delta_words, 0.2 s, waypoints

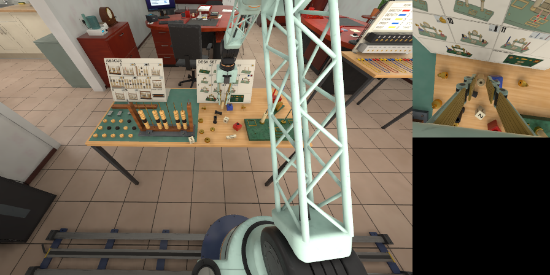R 121 618 823, 0 100 0, 100 0 1, 34. Base. Camera 1447, 0 79 62, 100 0 0

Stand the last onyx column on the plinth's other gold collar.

R right 0 tipaway 0 close 21 B500500500
